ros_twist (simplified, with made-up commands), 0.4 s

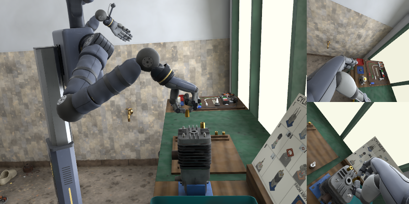R 217 -645 301, 4 -12 -99, 96 -28 8, 2, tips 17 34 106, 19 57 109, 6 45 62, -10 42 56, -22 42 51. L 479 371 555, 64 -54 -54, -44 -84 32, 96, tips 15 12 123, 21 -106 124, 4 -106 125, -13 -107 122, -28 -104 102. Base. Camera -273 -1347 576, 45 86 -26, 88 -48 -7

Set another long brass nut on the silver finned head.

right_twist: {linear: {x: -0.066, y: -0.046, z: -0.051}, angular: {x: 0.23, y: 0.13, z: 0.56}}
right_gripper: {position: 0.000}
right_thumb: {thumb_x: 0.000, thumb_y: 0.000, thumb_z: 0.000}
right_index: {index_x: 0.000, index_y: 0.000, index_z: 0.000}
right_middle: {middle_x: 0.000, middle_y: 0.000, middle_z: 0.000}
right_ring: {ring_x: 0.000, ring_y: 0.000, ring_z: 0.000}
right_little: {little_x: 0.000, little_y: 0.000, little_z: 0.000}
left_twist: {linear: {x: 0.000, y: 0.000, z: 0.000}, angular: {x: 0.00, y: 0.00, z: 0.00}}
left_gripper: {position: 0.096}
left_thumb: {thumb_x: 0.000, thumb_y: 0.000, thumb_z: 0.000}
left_index: {index_x: 0.000, index_y: 0.000, index_z: 0.000}
left_middle: {middle_x: 0.000, middle_y: 0.000, middle_z: 0.000}
left_ring: {ring_x: 0.000, ring_y: 0.000, ring_z: 0.000}
left_little: {little_x: 0.000, little_y: 0.000, little_z: 0.000}
cmd_vel: {linear: {x: 0.000, y: 0.000}, angular: {z: 0.000}}
